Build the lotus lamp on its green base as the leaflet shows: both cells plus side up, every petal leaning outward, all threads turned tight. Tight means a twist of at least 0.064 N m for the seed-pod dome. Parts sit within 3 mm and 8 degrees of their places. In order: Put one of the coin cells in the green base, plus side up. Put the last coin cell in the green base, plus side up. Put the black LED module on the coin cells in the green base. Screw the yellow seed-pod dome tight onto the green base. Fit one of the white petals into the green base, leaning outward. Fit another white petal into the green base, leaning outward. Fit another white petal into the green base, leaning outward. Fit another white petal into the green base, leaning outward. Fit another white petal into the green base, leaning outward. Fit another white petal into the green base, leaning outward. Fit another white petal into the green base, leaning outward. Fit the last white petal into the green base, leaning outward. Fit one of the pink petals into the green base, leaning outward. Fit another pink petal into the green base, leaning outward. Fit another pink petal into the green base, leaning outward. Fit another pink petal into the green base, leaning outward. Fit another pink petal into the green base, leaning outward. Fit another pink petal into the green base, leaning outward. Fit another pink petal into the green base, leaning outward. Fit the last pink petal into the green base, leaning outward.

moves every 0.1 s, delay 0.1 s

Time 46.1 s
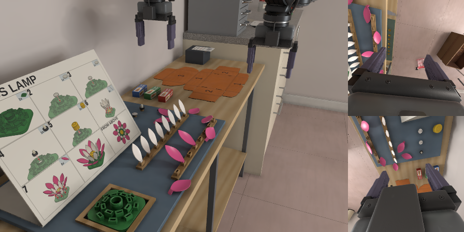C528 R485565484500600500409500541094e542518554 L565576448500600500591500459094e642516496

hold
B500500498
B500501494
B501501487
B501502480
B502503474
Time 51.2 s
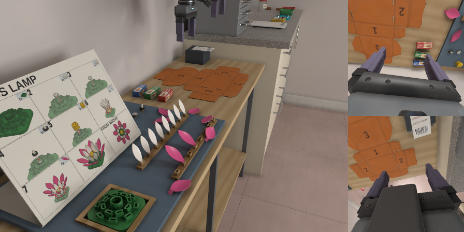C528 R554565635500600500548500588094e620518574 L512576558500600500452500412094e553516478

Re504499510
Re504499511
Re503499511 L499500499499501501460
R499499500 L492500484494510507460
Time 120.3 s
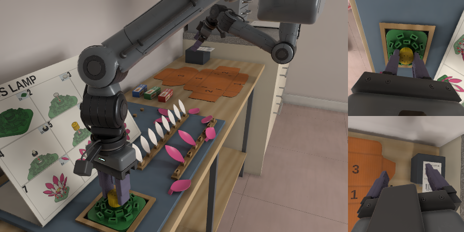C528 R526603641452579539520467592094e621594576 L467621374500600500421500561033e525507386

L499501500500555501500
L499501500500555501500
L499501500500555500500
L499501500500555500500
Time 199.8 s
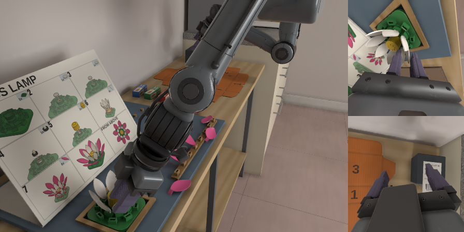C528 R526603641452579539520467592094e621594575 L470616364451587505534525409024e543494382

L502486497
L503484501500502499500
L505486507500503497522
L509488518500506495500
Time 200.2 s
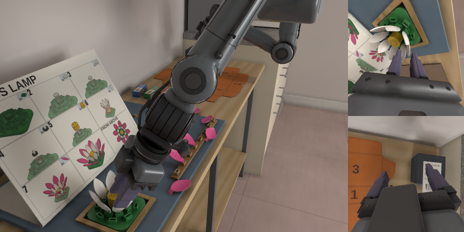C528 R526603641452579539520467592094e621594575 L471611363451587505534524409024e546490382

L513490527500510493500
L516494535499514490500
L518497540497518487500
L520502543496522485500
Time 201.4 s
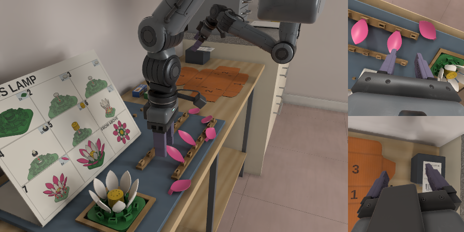C528 R526603641452579539520467592094e621594576 L494614411502600502468503405046e531484388

L506507513498505497500
L503503506499503499500
L501501502
hold
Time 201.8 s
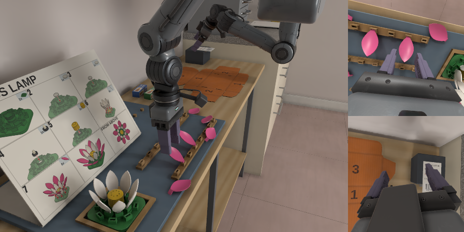C528 R526603641452579539520467592094e621594575 L497617418506600498460500408046e527489388

hold
L499507500501500500500
L500513500
L501514500501500500500
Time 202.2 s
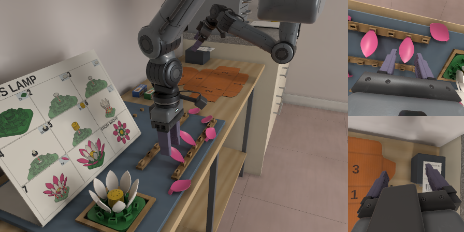C528 R526603641452579539520467592094e621594575 L497619418506600498459501409046e526490388

L501511500501500500482
hold
L500501500
hold
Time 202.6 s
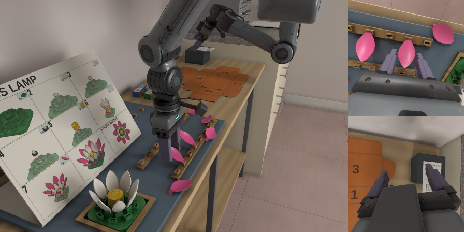C528 R526603641452579539520467592094e621594575 L497623418506600499459502409046e525493388

hold
hold
hold
L500496500
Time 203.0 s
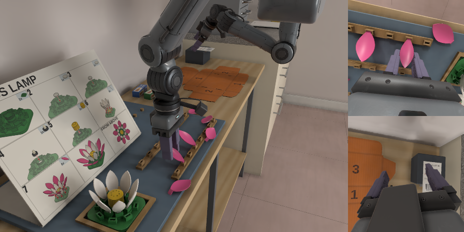C528 R526603641452579539520467592094e621594575 L497623418506600499459501409031e525493388

L500492500
L500489500
L500488499
L499489498500503500500
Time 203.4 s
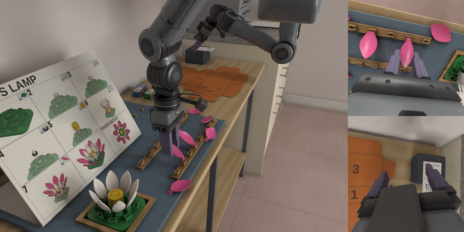C528 R526603641452579539520467592094e621594575 L497619418506600499459501409030e526490388

L497490495500508501500
L494493489500516501500
L492496483500524501500
L490498479501532501500
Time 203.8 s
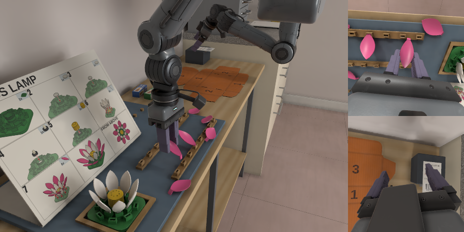C528 R526603641452579539520467592094e621594575 L495616414504600498443501418030e528487388

L489499477501539501500
L490500479501542501500
L491501483502542502500
L492502485502543501500
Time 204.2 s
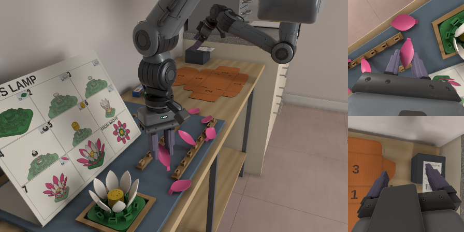C528 R526603641452579539520467592094e621594575 L491615405502600498407501463030e528483389

L492502485502543501500
L492502484502543500500
L492502482502543500500
L491502481502540500500
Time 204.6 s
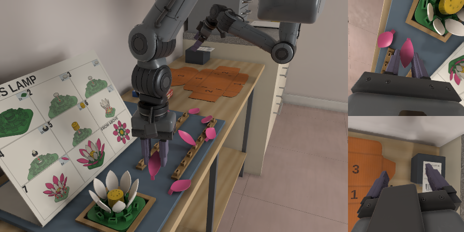C528 R526603641452579539520467592094e621594575 L487616398501600501404501527030e526482391

L490501480501535500500
L491502482501528499500
L493503486501520499500
L495504491500511500500
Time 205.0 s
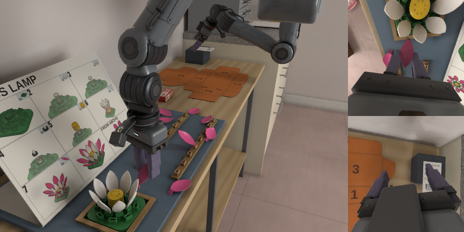C528 R526603641452579539520467592094e621594575 L483617390503600502427500568030e523483392

L495505495
L497504498
hold
hold
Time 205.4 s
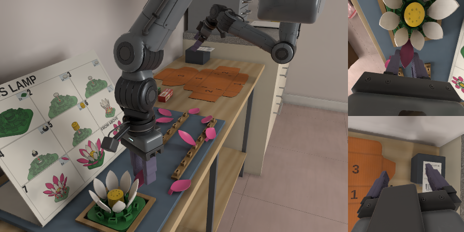C528 R526603641452579539520467592094e621594575 L482619388503600502432500573030e522485392

L500501498500500500500
L499502497
L499503498
L500503499
L500503500
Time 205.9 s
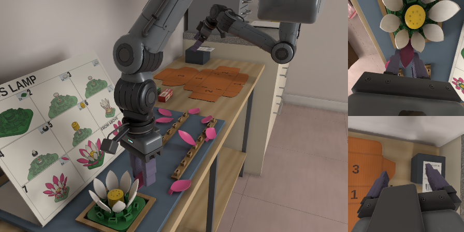C528 R526603641452579539520467592094e621594575 L481619387503600502432500573030e521486392

L500503500
L500503500
L500503500
L500502500
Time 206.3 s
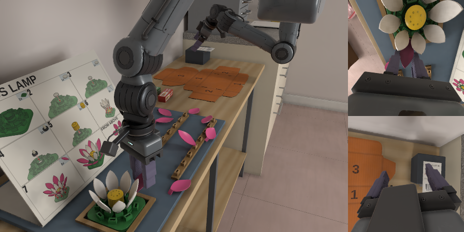C528 R526603641452579539520467592094e621594575 L481621387502600502431500573030e521487392

hold
hold
L500501500
L500502500500500500513
hold
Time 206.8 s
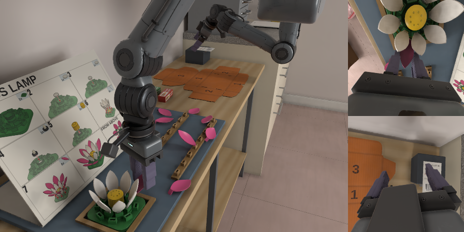C528 R526603641452579539520467592094e621594575 L481622387503600502431500573030e521488391

hold
hold
hold
hold
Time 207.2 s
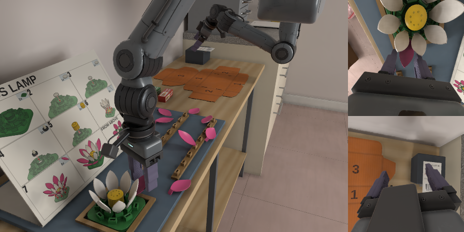C528 R526603641452579539520467592094e621594575 L481622387502600502431500573043e521488391

L500499500
L501493501
L503486503
L507482502e510483501
L512483499500501500500
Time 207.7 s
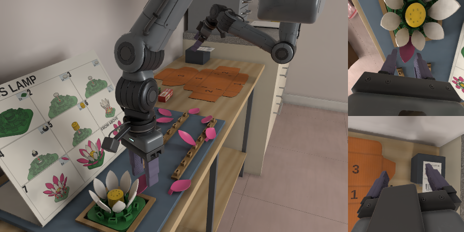C528 R526603641452579539520467592094e621594575 L482619388502600502432500573043e522485392

L520489495500501501500
L526495491499501501500
L524503491
L517511494499501501500
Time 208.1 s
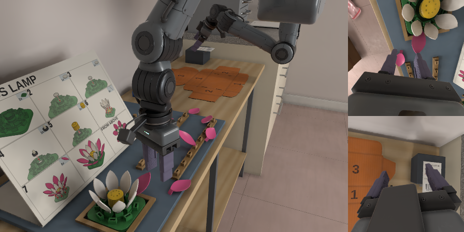C528 R526603641452579539520467592094e621594576 L492614385501600501433500574043e526478393

L509520499
L504525501500501501500
L501522502
L499516502
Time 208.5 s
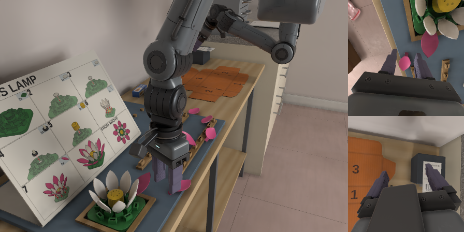C528 R526603641452579539520467592094e621594576 L495623385500600501434499575043e525482391

L499508501499500500500
hold
L500500500
hold
L500500500500500500477
hold
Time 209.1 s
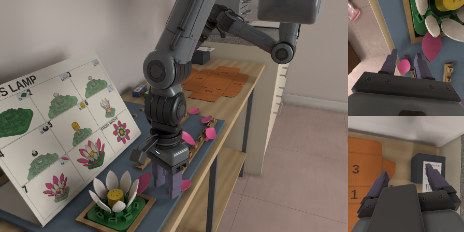C528 R526603641452579539520467592094e621594576 L495626385500600500434500575043e524486391

hold
hold
hold
hold
L500501500
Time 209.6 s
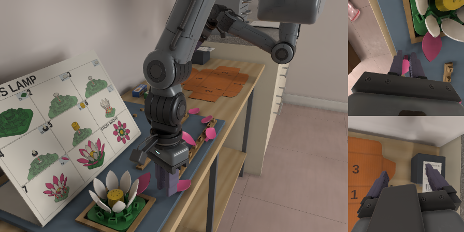C528 R526603641452579539520467592094e621594576 L495626385500600500434500575020e524486391

L499505501
L499510502
L499511502
L500510501500500501486
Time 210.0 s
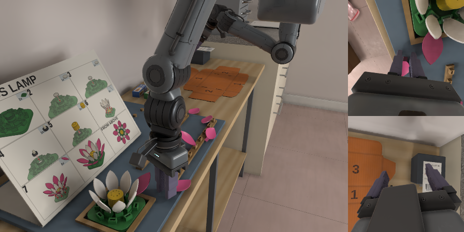C528 R526603641452579539520467592094e621594576 L494628385500600500434500575020e523488390

hold
hold
L500500500
hold
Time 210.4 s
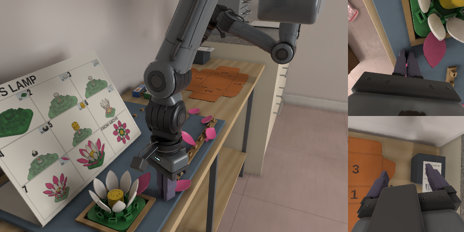C528 R526603641452579539520467592094e621594576 L494630385499600500434500575009e523490390

hold
L500500500500500500497
L500498500
L500495500
L500492500
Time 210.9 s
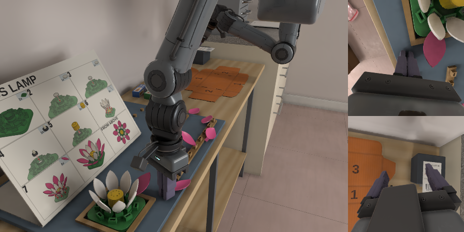C528 R526603641452579539520467592094e621594576 L495630385499600500434500575006e523490390

L500491500500499500500
L501491503500496500500
L503491506500492500500
L500491512500486500500
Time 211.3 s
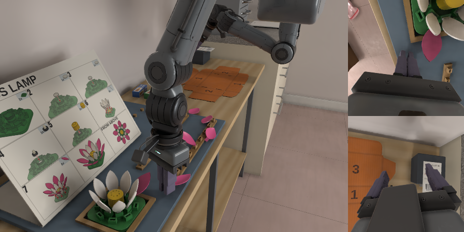C528 R526603641452579539520467592094e621594576 L495626386499600500430500572006e524486390

L495494517500481499500
L487500517500479499500
L481506514500479500500
L479511510500481500500
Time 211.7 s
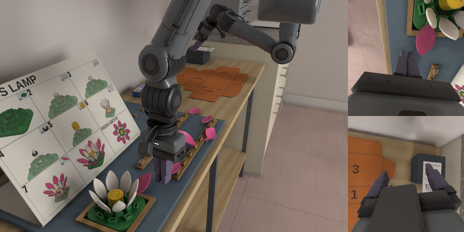C528 R526603641452579539520467592094e621594576 L491625393500600499413500549006e525486390

L481513506500485500500
L487512503500491500500
L495509500
L500505499
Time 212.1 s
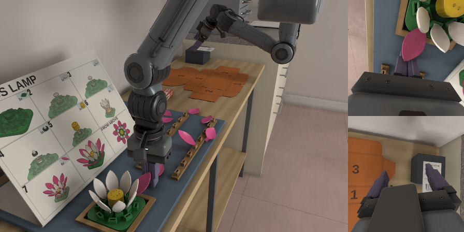C528 R526603641452579539520467592094e621594576 L485630395500600500405500532006e522494389

L500502499500500500500
hold
hold
L500501500500500500513
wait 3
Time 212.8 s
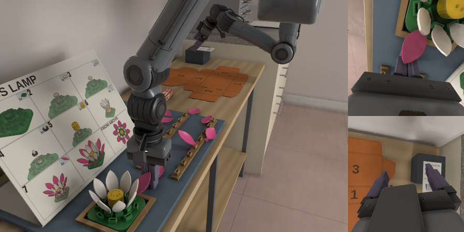C528 R526603641452579539520467592094e621594576 L485630395500600500405500532006e522495389

hold
hold
L501496502500500500526
L501490504
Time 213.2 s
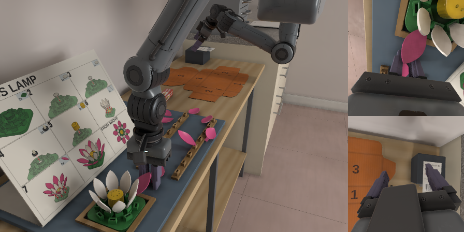C528 R526603641452579539520467592094e621594576 L485630395500600500405500532026e522495389

L502487508
L505486513
L506490517
L505496516
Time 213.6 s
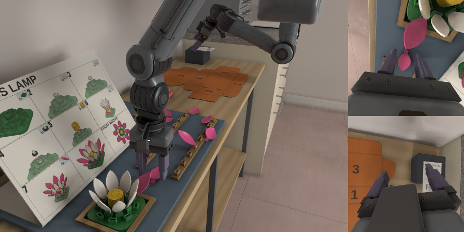C528 R526603641452579539520467592094e621594576 L486626399500600500405500532045e523491390

L504502515
L504505513
L503504509
hold
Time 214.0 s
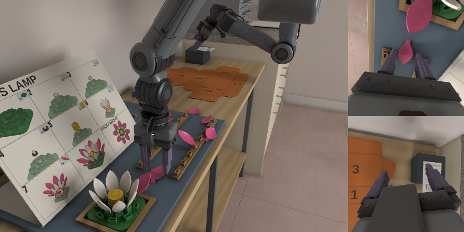C528 R526603641452579539520467592094e621594576 L488625405500600500405500532045e523491390

hold
hold
L500500500
L501501500
L501506500
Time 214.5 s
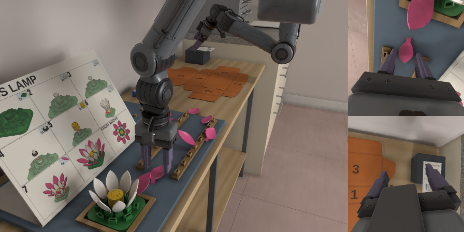C528 R526603641452579539520467592094e621594576 L488626406500600500405500532045e523492390

L500511500501499500500
L500512500
L500509500500499500483
L500505500
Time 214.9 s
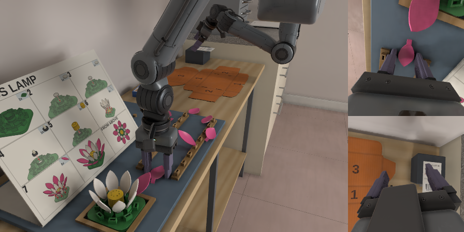C528 R526603641452579539520467592094e621594576 L488630406500600501405500531045e522494389

hold
hold
hold
hold
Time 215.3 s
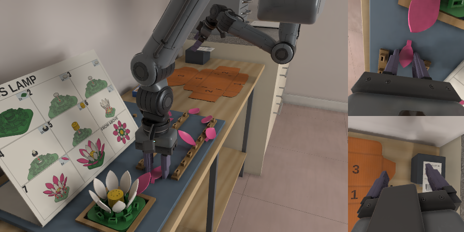C528 R526603641452579539520467592094e621594576 L488631406500600500405500530032e521495389

hold
L501498501
L501495501
L500492500
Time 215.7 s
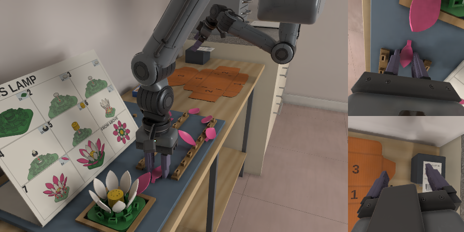C528 R526603641452579539520467592094e621594576 L488630406500600500405500530031e522495389

L499491499
L500490500502496500500
L503490501505492499500
L506490502508485498500
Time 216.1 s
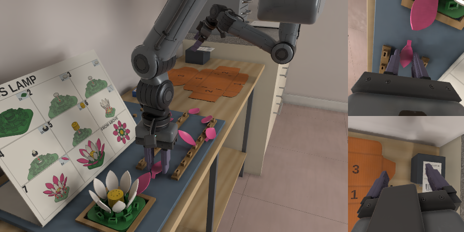C528 R526603641452579539520467592094e621594576 L489626406500600502404500526031e523492390

L508490503512477498500
L508490503516470500500
L507490503519465502500
L504491503520463504500
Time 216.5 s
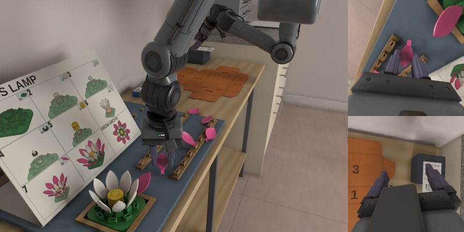C528 R526603641452579539520467592094e621594576 L492622407497598522401499489031e527486389

L501492503519463506500e525498491
L499492502517463509500
L499492500516463512500
L499494499514466513500
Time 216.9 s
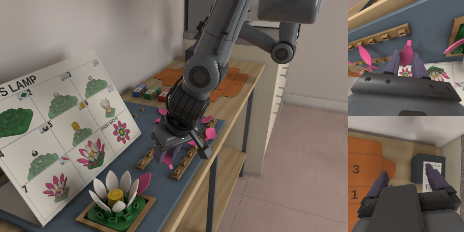C528 R526603641452579539520467592094e621594576 L492618408473589538418500442031e537484386

L499497499511470513500
L500499499507476511500
L501501498504483508500
L502504497502491505500
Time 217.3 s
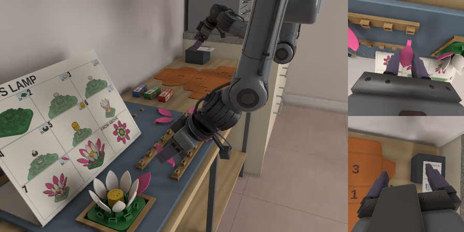C528 R526603641452579539520467592094e621594576 L492617408440574531455500411031e543490383

L503505497
L503504498e492504501
Le495501501
hold
